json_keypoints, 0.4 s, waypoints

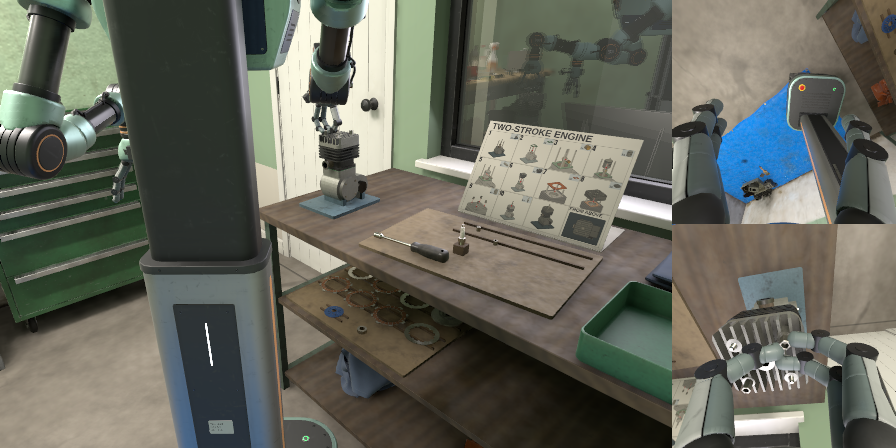R 640 -191 238, 0 0 -100, 78 63 0, 0, tips 0 -9 130, 12 12 132, -12 -2 127. L 276 255 171, 0 0 -100, 0 -100 0, 126, tips 0 75 145, 12 -74 147, -12 -74 147. Base. Camera -784 -250 540, 92 3 -40, 2 -100 -2
{"right": {"points": [640.0, -190.8, 358.1, 631.8, -197.1, 238.2, 647.3, -184.5, 238.1], "thumb": [0.0, -8.9, 129.6], "index": [11.5, 11.8, 131.8], "middle": [-11.5, -1.8, 127.0]}, "left": {"points": [275.8, 255.2, 291.0, 275.6, 181.7, 171.2, 275.8, 327.8, 170.7], "thumb": [0.0, 75.1, 145.5], "index": [11.5, -74.1, 146.5], "middle": [-11.5, -74.1, 146.5]}, "base": [0.0, 0.0, 0.000]}

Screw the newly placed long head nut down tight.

{"right": {"points": [635.6, -191.0, 357.5, 626.2, -187.7, 237.5, 645.4, -193.1, 237.5], "thumb": [0.0, 8.8, 116.3], "index": [11.5, -9.4, 119.1], "middle": [-11.5, -8.8, 121.6]}, "left": {"points": [276.0, 255.1, 290.9, 276.7, 181.7, 171.1, 276.0, 327.8, 170.7]}, "base": [-0.2, -0.1, 0.000]}
